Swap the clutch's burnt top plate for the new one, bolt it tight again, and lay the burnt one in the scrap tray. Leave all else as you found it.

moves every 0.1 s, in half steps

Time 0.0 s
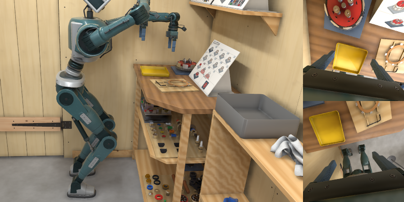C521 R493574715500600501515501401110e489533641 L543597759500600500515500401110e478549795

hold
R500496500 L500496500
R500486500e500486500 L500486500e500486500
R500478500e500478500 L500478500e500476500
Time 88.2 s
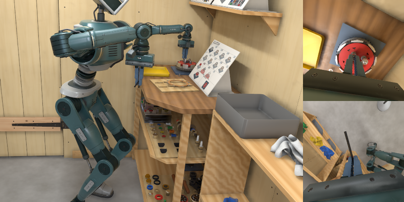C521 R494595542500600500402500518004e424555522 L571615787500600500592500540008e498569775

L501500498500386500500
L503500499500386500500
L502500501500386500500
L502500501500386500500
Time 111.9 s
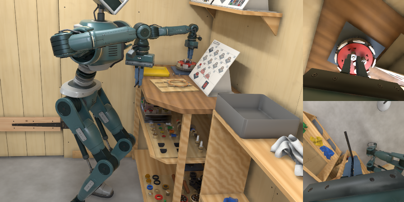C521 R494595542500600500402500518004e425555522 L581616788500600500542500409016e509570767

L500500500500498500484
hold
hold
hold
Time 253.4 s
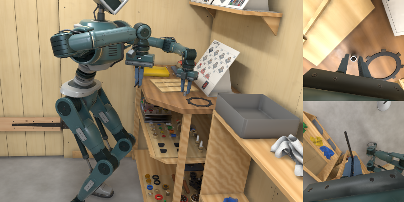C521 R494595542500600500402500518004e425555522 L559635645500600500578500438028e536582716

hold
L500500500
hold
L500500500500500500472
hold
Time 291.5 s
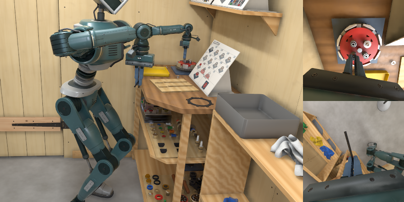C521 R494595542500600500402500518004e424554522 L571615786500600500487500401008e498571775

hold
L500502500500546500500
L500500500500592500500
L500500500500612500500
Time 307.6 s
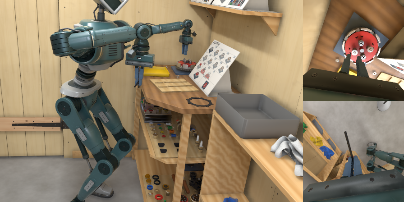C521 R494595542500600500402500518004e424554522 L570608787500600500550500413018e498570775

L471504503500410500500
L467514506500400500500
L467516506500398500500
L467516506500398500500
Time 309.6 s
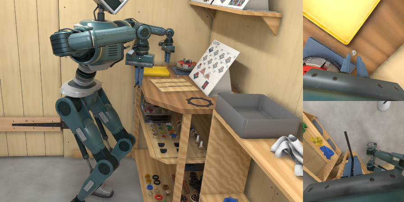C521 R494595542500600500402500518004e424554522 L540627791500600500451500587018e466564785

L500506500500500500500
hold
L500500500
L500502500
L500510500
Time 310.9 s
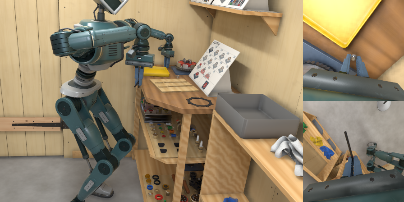C521 R494595542500600500402500517004e424554522 L540635791500600500451500587018e467564784

L500500500500500500481
hold
hold
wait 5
L500498500
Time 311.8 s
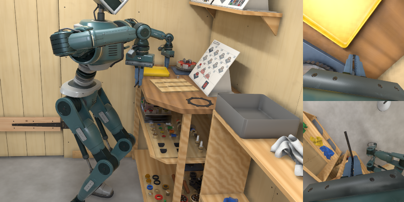C521 R494595542500600500402500518004e424554522 L540635791500600500451500587007e467564784

L500486500
L500470500
L500452500
L502438501
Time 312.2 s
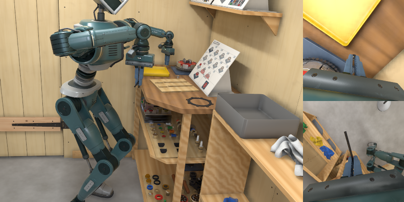C521 R494595542500600500402500518004e424554522 L540629791500600500451500587007e466563784

L511428500
L522428498499496502500e518512499
L530444495499476502500
L535462495500452500500
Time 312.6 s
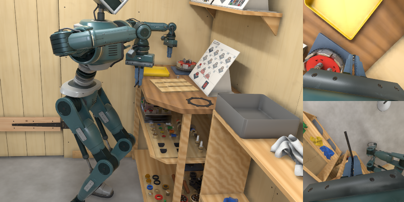C521 R494595542500600500402500517004e424554522 L544615791500600500444500583008e470565784

L536476498500428500500
L538482498500410500500
L541484495500402500500
L544486494502400501500
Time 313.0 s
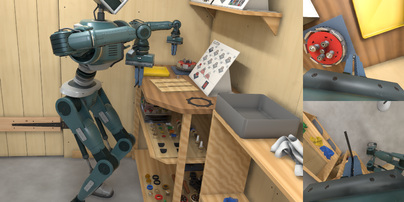C521 R494595542500600500402500517004e424554522 L552610790500600499407501536007e478566783

L547488496502402501500
L552488496500402500500
L554488494500400500500
L556490495500400500500
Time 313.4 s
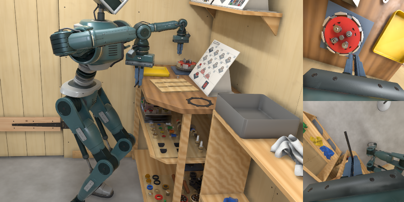C521 R494595542500600500402500518004e424554522 L563608789500600500407500464007e490569779

L556490495500402500500
Re500500500 L554490494502402501500e562500465
L552492496502400501500
L550494495500404500500
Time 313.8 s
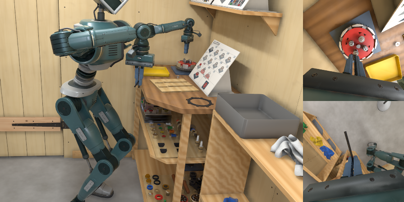C521 R494595542500600500402500518004e424554522 L574606788500600500455500411007e504569771

L541508495500424500500
L531520498502448501500
L517526501501474498500
L506526500501492498500
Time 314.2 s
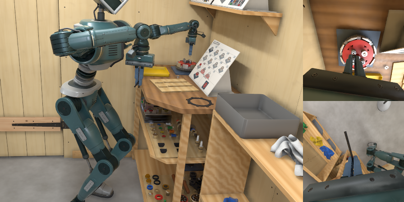C521 R494595542500600500402500518004e424554522 L581609788500600500494500400007e511570765

L500516500
hold
hold
hold
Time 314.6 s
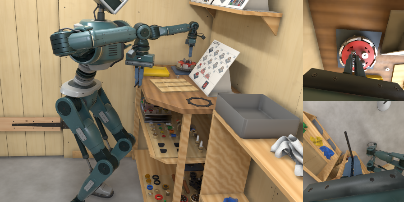C521 R494595542500600500402500518004e424554522 L581611788500600500495500400007e511571766

L500508500500494500500
L500516500500488500500
L500520500
L500516500
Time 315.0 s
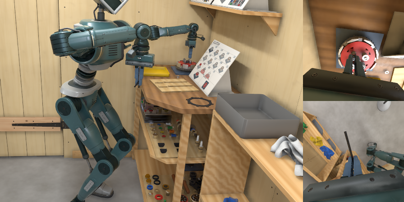C521 R494595542500600500402500518004e424554522 L581615788500600500500500400007e510572766

L500510500
hold
hold
L500502500500546500500
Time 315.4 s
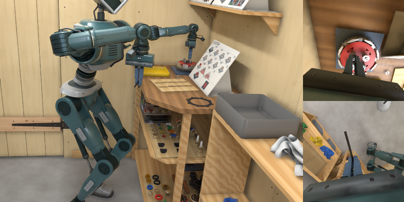C521 R494595542500600500402500518004e424554522 L581615788500600500497500400007e510572766

L500500500500592500500
L500500500500612500500
L500500500500612500500
L502500501500612500500
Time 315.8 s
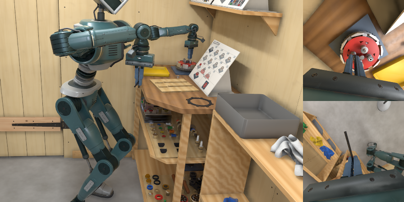C521 R494595542500600500402500518004e424554522 L581615787500600500425500433007e510572766

L502500501500614500500
L502500501500614500500
L501500503500612500500
L501500503501612498500
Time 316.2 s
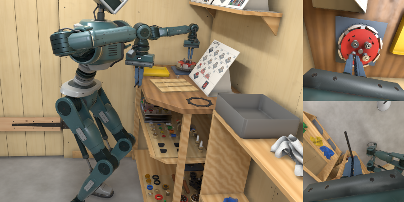C521 R494595542500600500402500518004e424554522 L581615787499600500401499510007e510571766

L502500501499614497500
L502500501501614498500
L502500501501614498500
L502500501500614500500
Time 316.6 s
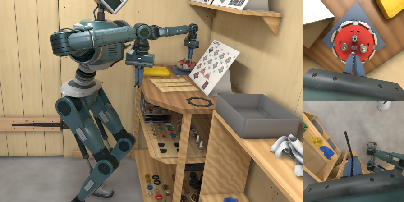C521 R494595542500600500402500517004e424554522 L581615787500600500441500581007e510571767

L502500501500614500500
L502500501499612497500
L502500501499612497500
L502500501501614498500
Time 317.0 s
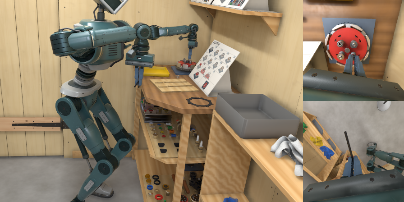C521 R494595542500600500402500518004e424554522 L581615788500600500520500598007e510571767

L502500501500614500500
L502500501500614500500
L502500501498614499500
L502500501498612499500
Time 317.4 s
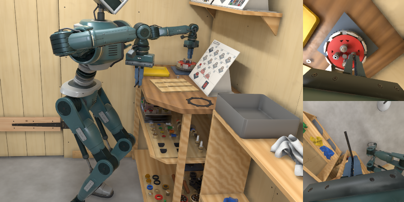C521 R494595542500600500402500518004e424554522 L581615788499600500586501551007e510571766

L503500499499612497500
L503500499501614498500
L502500501501614498500
L502500501500614500500
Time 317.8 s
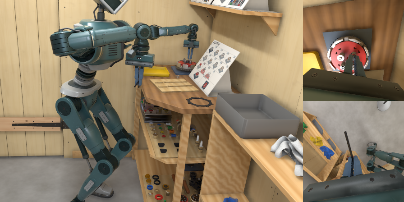C521 R494595542500600500402500518004e424554522 L581615788500600500598500481007e510571767

L502500501500614500500
L500500500500612500500
L500500500500606500500
L500500500500568500500
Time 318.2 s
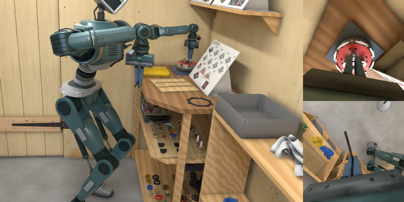C521 R494595542500600500402500518004e424554522 L581615788500600500548500412007e510571766

hold
hold
hold
L500500500500500500510
L500498500500492500508
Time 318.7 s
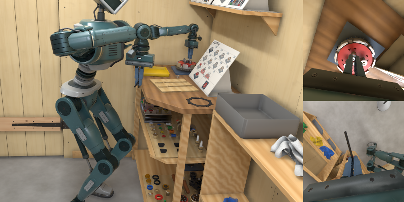C521 R494595542500600500402500518004e424554522 L581615788500600500544500410008e510571766

L500498500500452500500
L500500500500408500500
L500500500500386500500e499496502
L500500500500382500500
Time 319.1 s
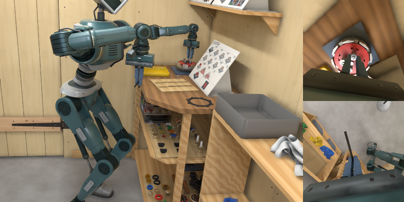C521 R494595542500600500402500518004e424554522 L581615788500600500579500438015e510570766

L500500500500382500500
L500502500500382500500
L500500500500382500500
L500500500500380500500
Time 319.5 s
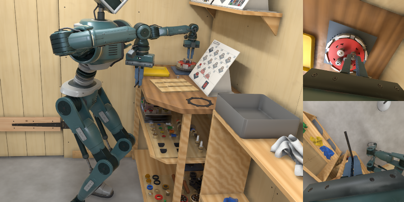C521 R494595542500600500402500518004e424554522 L581615788500600500595500531015e510570767

L500500500500380500500
L500500500500382500500
L500500500500382500500
L500500500500382500500
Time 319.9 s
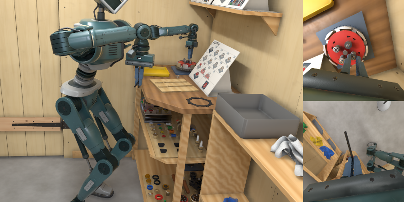C521 R494595542500600500402500518004e424554522 L581615788500600500538500593015e510571767

L500500500499382502500
L500500500499382502500
L500500500500380500500
L500500500502382501500
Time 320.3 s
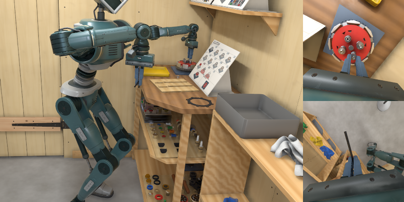C521 R494595542500600500402500518004e424554522 L581615788500600500453500588015e510571766

L500500500500382500500
L501500498500382500500
L500500500500382500500
L500500500499382502500e500496500
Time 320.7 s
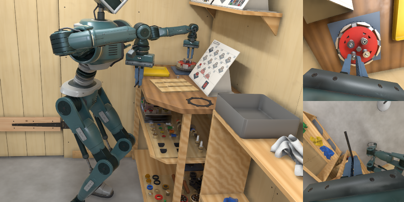C521 R494595542500600500402500518004e424554522 L581615788500600500402500521015e510572766

L500500500499380502500
L500498500500380500500
L500500500500382500500
L499500502500390500500
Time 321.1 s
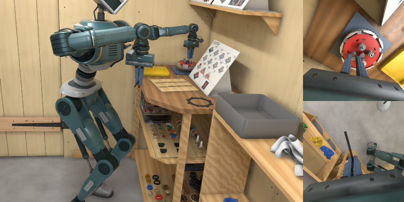C521 R494595542500600500402500518004e424554522 L581615788500600500421500439015e510572767

L500500500499430502500
L500500500499474502500
L501500498500496500500
L500500500
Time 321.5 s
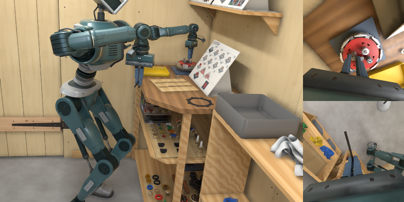C521 R494595542500600500402500517004e424554522 L581615788500600500444500417015e510572766

hold
L500502500500500500484
hold
hold
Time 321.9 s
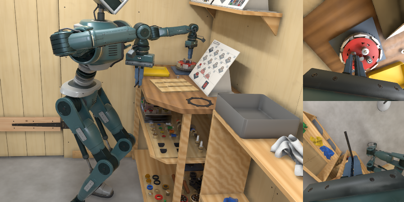C521 R494595542500600500402500517004e424554522 L581615787500600500444500417008e510572766

hold
L500500500500508500500
L500502500500548500500
L499502502500592500500
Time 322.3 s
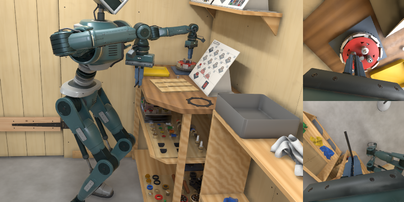C521 R494595542500600500402500518004e424554522 L581615787500600500433500426007e510572766

L501502503500614500500
L501502503501618498500
L501502503501618498500
L501502503501618498500
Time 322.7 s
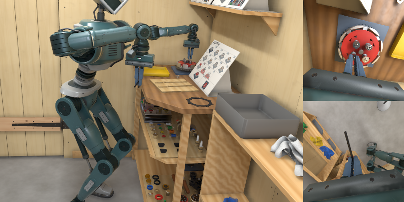C521 R494595542500600500402500518004e424554522 L581615787500600500400500502007e510572766

L501502503501618498500
L502502501501620498500
L502500501501620498500
L502500501500618500500
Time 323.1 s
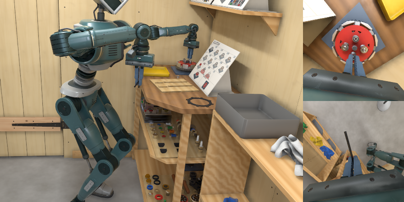C521 R494595542500600500402500518004e424554522 L581615787500600500437500578007e510571767

L502500501500618500500
L502500501499620497500
L502500501499620497500
L502500501501618498500
